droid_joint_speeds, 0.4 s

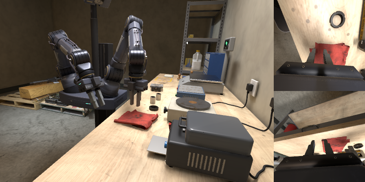R joints -46 66 8 57 -10 46 -26, 464 322 73, 13 48 -87, -98 20 -4, 31. L joints 41 9 9 105 -22 57 -38, 343 452 56, 0 0 -100, 27 96 0, 27. Torso joints 496. Camera 1036 672 321, -92 -28 -27, -30 95 3

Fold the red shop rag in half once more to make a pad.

[0.03, 0.03, 0.02, -0.04, 0.01, 0.00, -0.05, 0.72, 0.00, -0.02, -0.02, 0.05, 0.00, -0.03, 0.11, 0.76, 0.000]
